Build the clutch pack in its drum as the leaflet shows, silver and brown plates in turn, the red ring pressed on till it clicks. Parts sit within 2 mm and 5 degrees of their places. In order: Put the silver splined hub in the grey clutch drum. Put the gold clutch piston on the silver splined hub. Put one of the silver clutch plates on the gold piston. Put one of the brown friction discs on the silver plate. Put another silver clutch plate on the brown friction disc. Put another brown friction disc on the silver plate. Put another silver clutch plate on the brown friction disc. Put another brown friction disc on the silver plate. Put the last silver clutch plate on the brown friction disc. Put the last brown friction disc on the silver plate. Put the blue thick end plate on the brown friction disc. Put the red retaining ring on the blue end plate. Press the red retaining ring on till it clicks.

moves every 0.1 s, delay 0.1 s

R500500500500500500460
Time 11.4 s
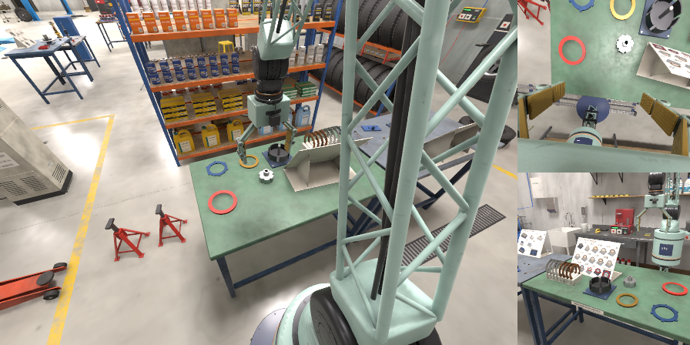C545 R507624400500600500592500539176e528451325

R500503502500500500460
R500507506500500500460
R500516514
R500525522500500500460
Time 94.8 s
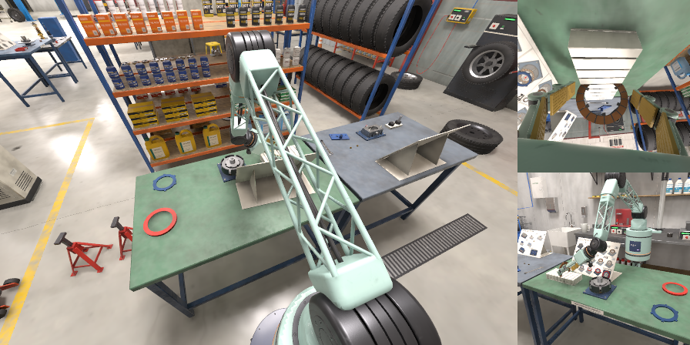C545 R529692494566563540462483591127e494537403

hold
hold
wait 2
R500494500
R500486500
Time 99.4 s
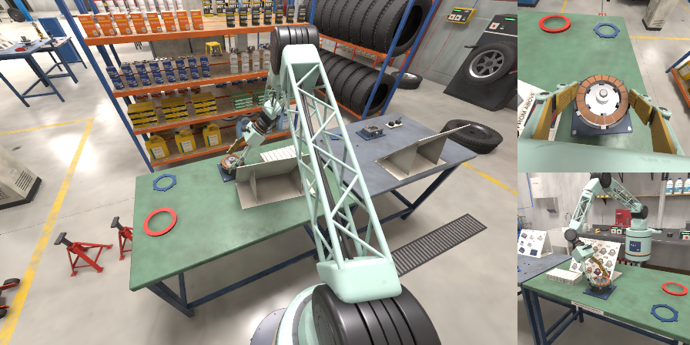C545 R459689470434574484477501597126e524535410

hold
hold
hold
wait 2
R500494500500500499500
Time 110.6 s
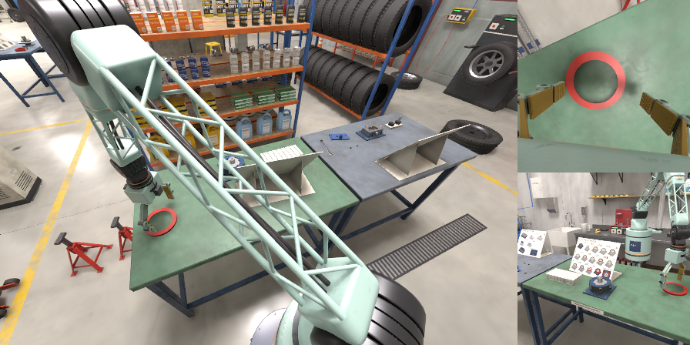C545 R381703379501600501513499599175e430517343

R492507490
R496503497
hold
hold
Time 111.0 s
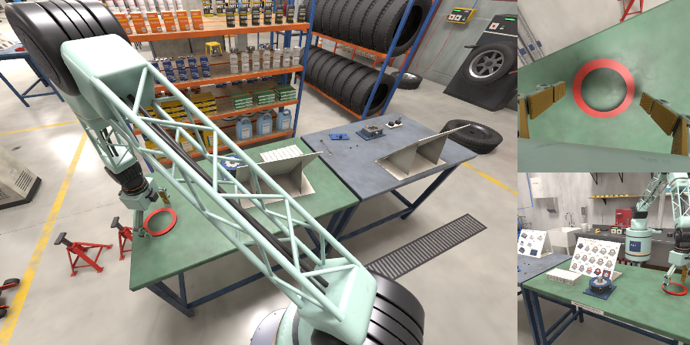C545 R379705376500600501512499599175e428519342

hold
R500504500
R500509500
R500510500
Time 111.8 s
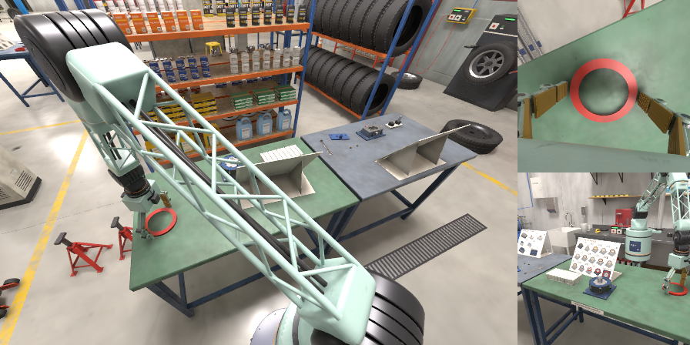C545 R379709376500600500513500599155e427522343

hold
hold
hold
hold
R500493500
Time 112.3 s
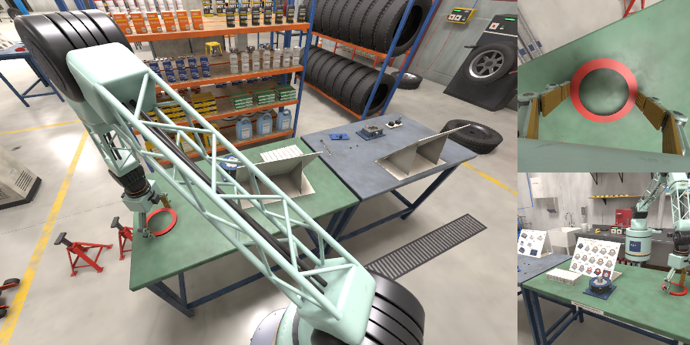C545 R379709376500600500513500599155e427522343

R502486502
R511480512
R521479523499500500500
R527477531
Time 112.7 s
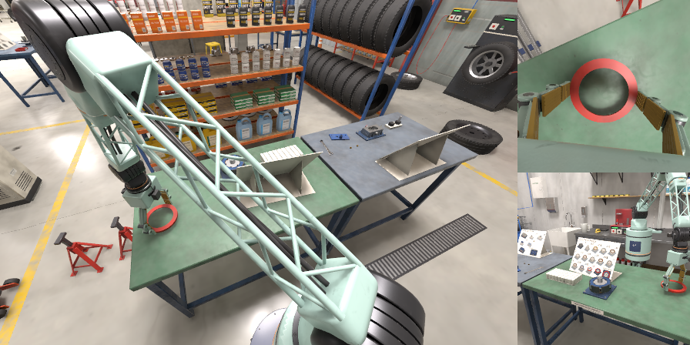C545 R383702381500600501512499599155e433516345

R530475534
R531476535
R531477536
R532480536
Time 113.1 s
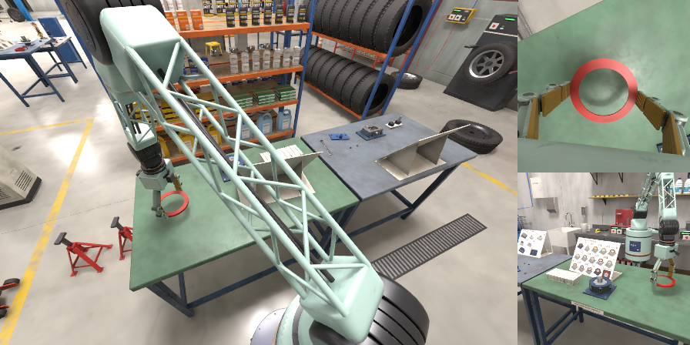C545 R396691397499600500512501599155e445508353

R532482537
R533485538
R533488539
R534491539
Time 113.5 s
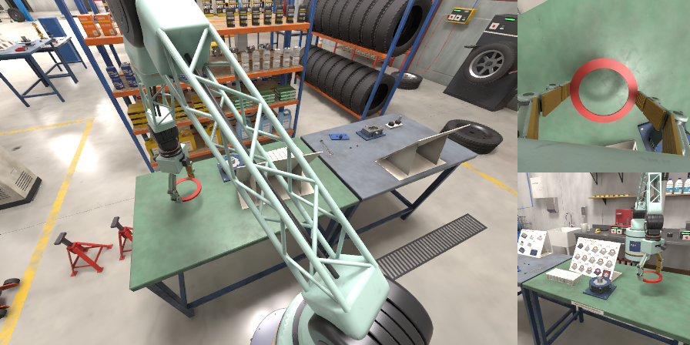C545 R411685413499600499512501599155e458505361

R534493539
R534494539
R534494539
R534494540
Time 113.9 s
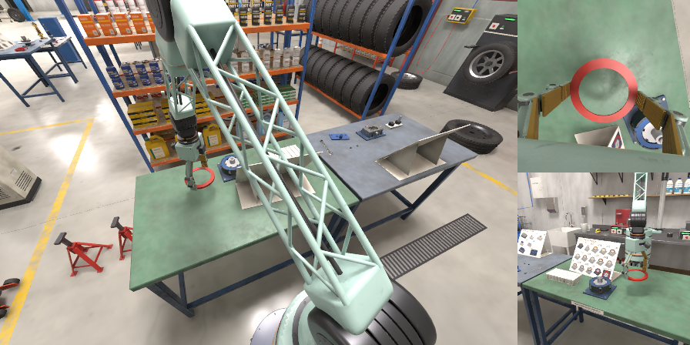C545 R425682431499600499512501599155e469506371

R534493540
R534494540
R534494539
R534495539
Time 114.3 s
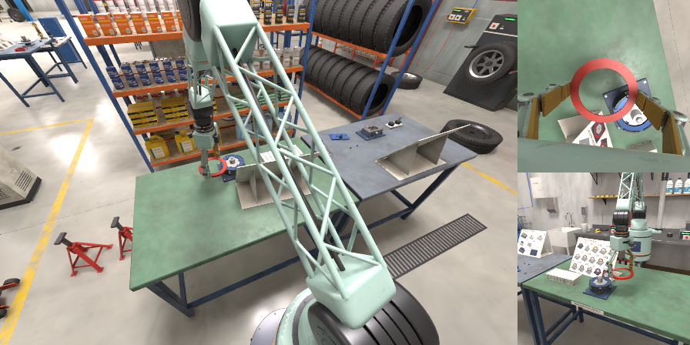C545 R440679448499600499512501599155e480508379

R535495539
R534498539
R532503536
R523515527
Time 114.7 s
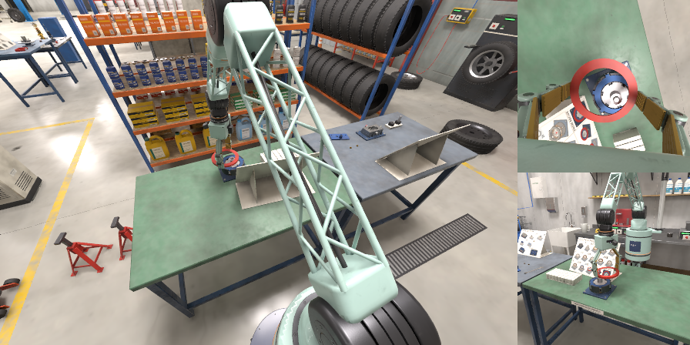C545 R455678465499600498512502599155e490513388

R514524517
R506523509
R502515503
hold
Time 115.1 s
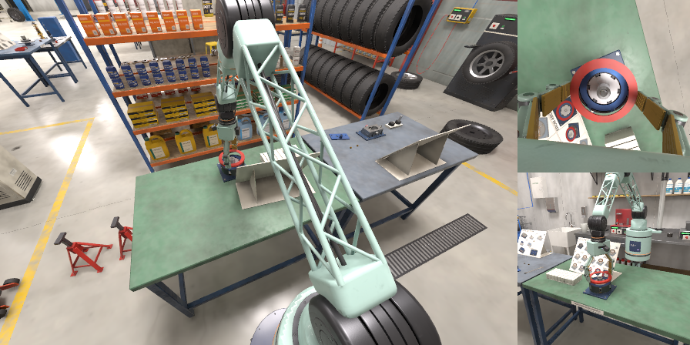C545 R459687470500600499513501599155e491520393

R499502499
hold
R500500500
R500500500
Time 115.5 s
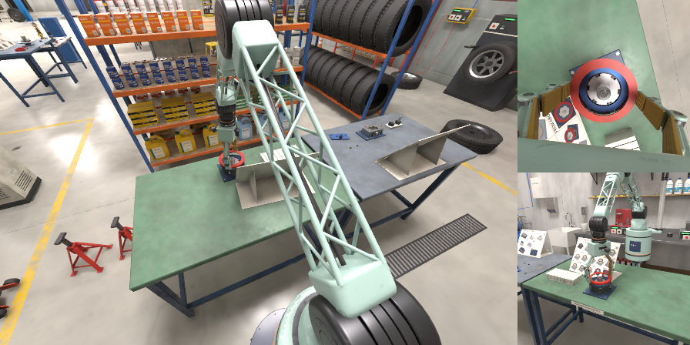C545 R459688470500600500512500599155e491519393

R500505500
R500510500
R500512500
R500509500
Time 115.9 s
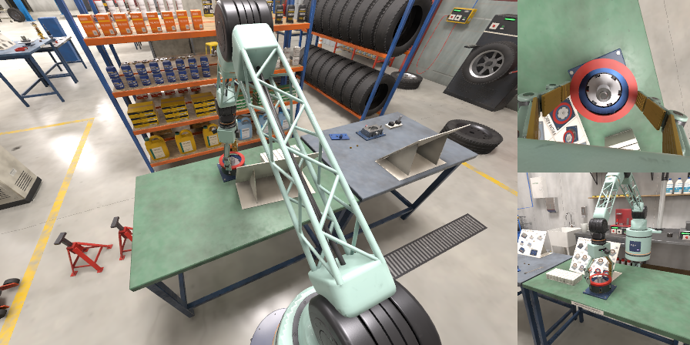C545 R459691470500600500513500599155e490522394

R500507500
R500506500500500500510
R500503500500500500508
R500501500
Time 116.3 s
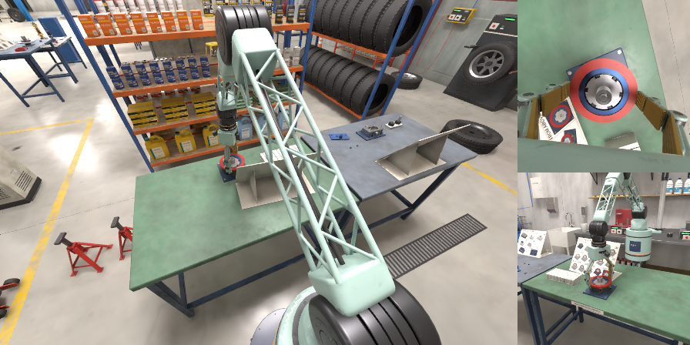C545 R459694470500600500513500599164e490524395

hold
hold
hold
hold
hold
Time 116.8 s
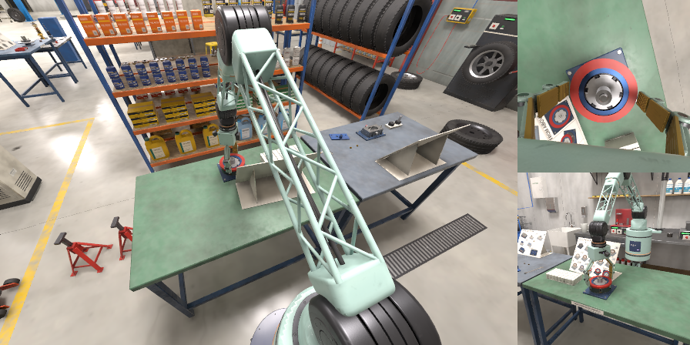C545 R459694470500600500513500599163e490524395

hold
R500494500
R500488500
R500486500
R500489500
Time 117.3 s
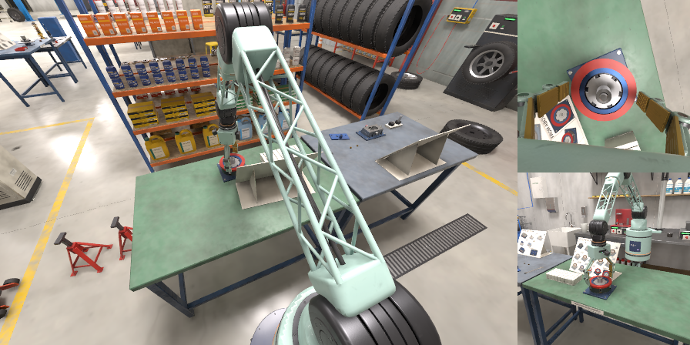C545 R459691470500600500513500599163e491521394

R500494500
hold
hold
R500501500500500500462
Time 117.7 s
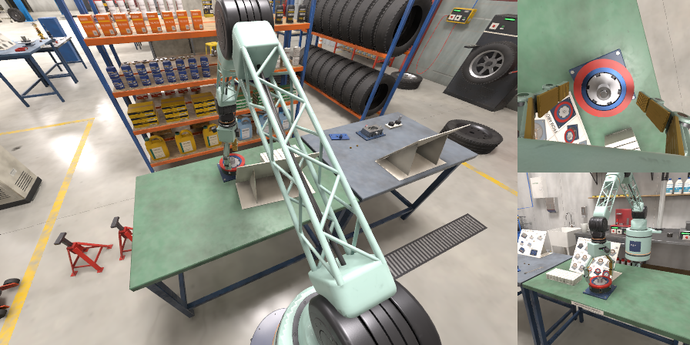C545 R459688470500600500513500599163e491520393

hold
hold
hold
hold
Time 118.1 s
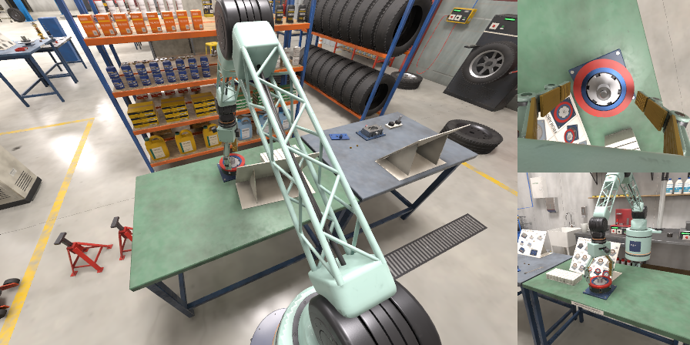C545 R459689470500600500513500599144e491520393

hold
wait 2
R500500500500500500504
R500503500
R500506500
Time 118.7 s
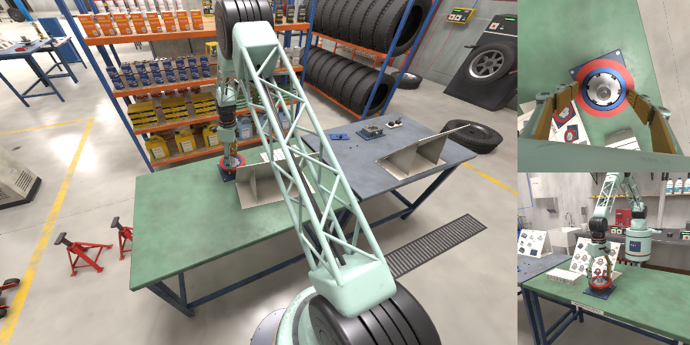C545 R459689470500600500513500599125e491520393

R500508500
R500508500
R500511500500500500497
R500513500
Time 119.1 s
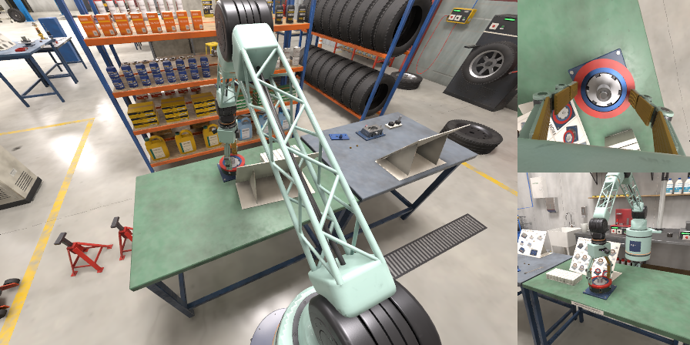C545 R459690470500600500513500599131e490521394

R500513500
hold
hold
hold
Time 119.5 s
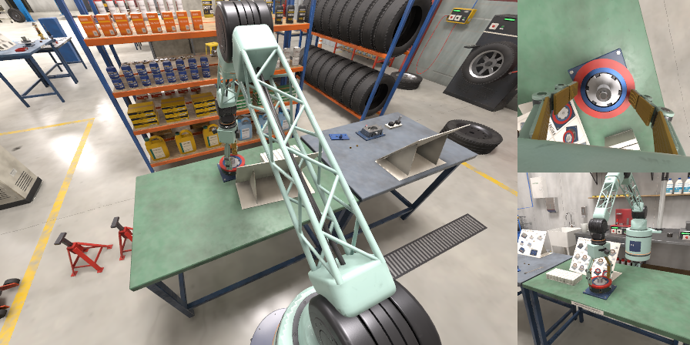C545 R459690470500600499512501599130e490522395

R499512500501500500507
hold
hold
R500505500501500500534
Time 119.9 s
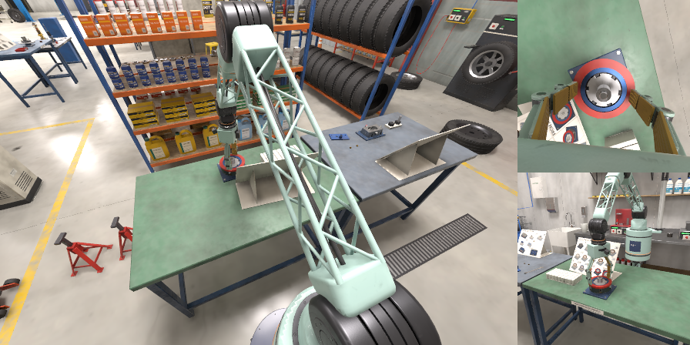C545 R459690470500600500512501599131e490522394

R499499500
R499494500
R500495500
R500504500
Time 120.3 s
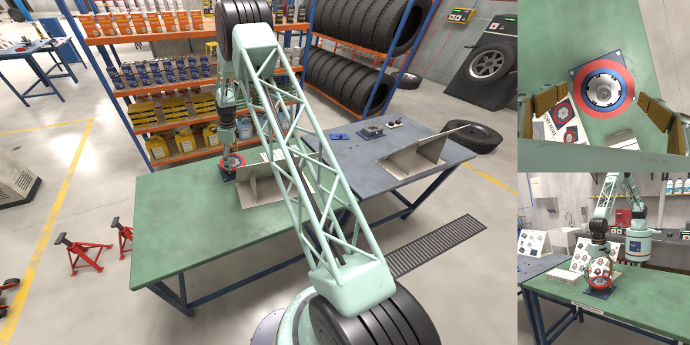C545 R459690470500600500512500599166e491521393

R500510500
R500510500
R500509501
hold
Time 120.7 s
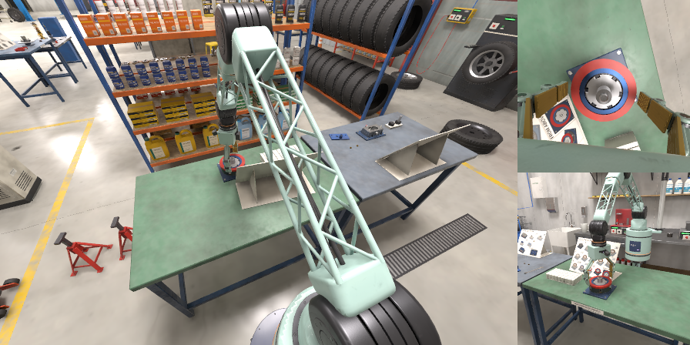C545 R459694470500600500512500599166e490523395

R500502500
R500500499500500500478
hold
R500500500
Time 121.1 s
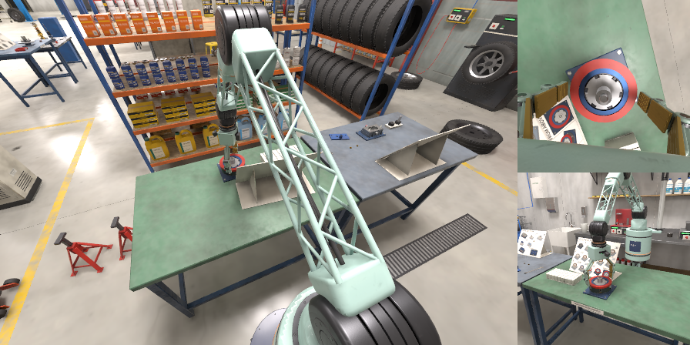C545 R459694470500600500512500599159e490523395

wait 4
R500499500
R500497500
hold
hold
R500499500
R500500500500500500520
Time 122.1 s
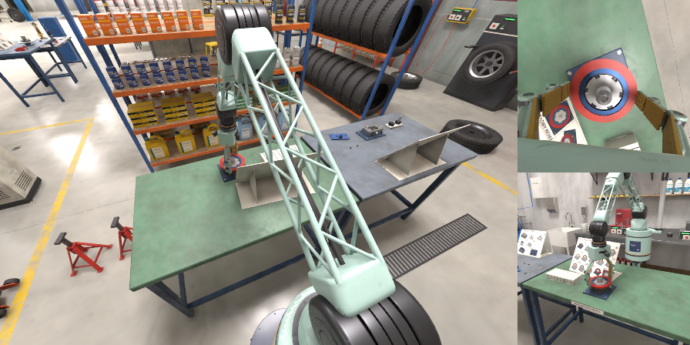C545 R459694470500600500512500599154e490523395

R500501500
hold
hold
R500499500
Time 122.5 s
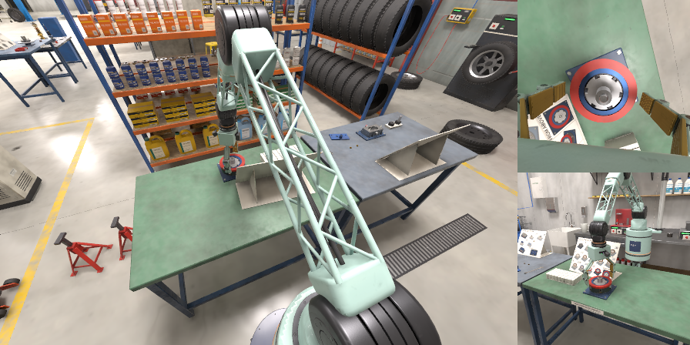C545 R459694470500600500512500599175e490524395

R500494500
R500487500
R500474500
R500462500
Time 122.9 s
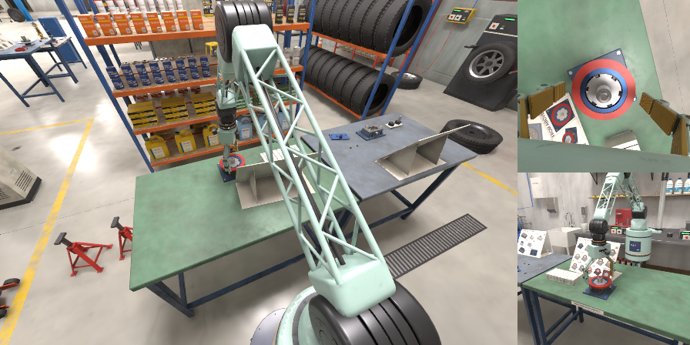C545 R459688470500600501512499599175e491519392

R501454499
R500452500
R500457500
R500464500
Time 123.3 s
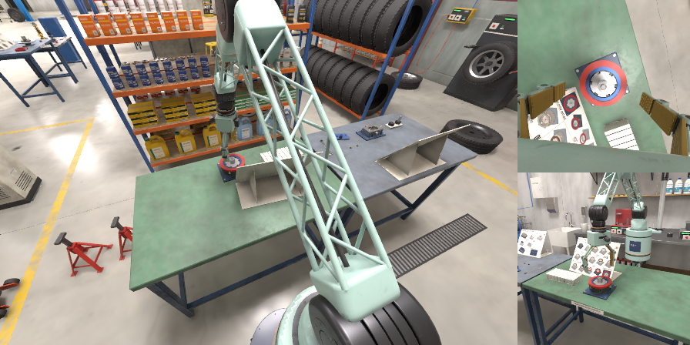C545 R459668470499600501512499599175e494507386

R500476500
R500486500
R500494500
hold
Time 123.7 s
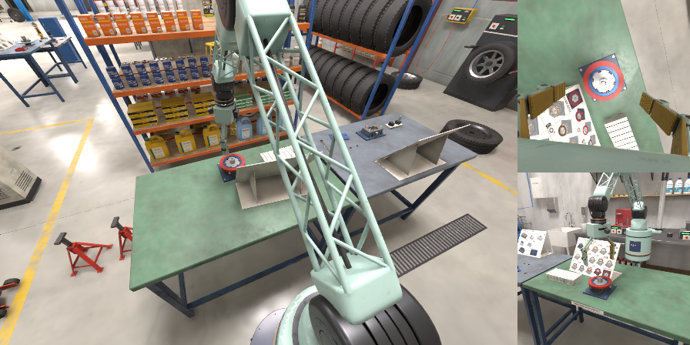C545 R459660470500600501512499599175e495503383

hold
hold
hold
hold
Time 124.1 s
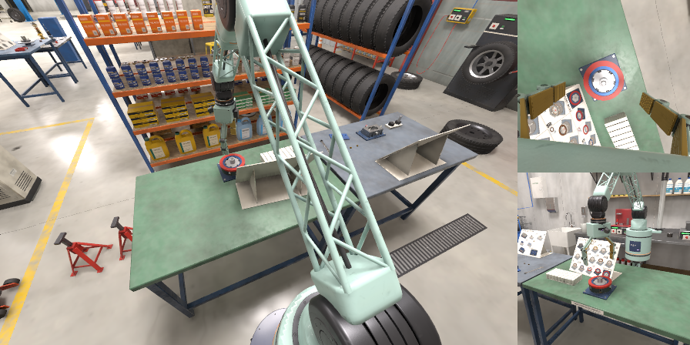C545 R459660470500600500512500599175e495504383

hold
hold
hold
hold
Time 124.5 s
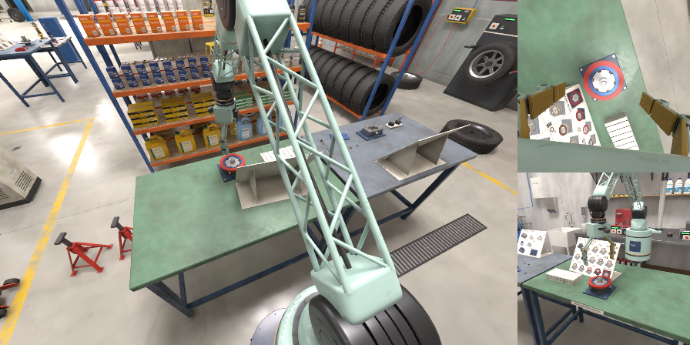C545 R459661470500600500512500599175e495504383

hold
hold
hold
hold
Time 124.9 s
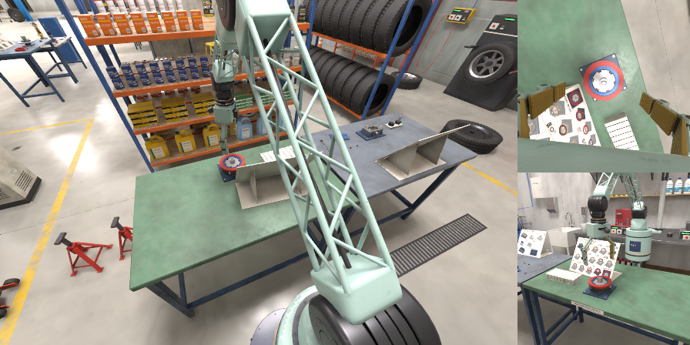C545 R459661470500600500512500599175e495504383

done
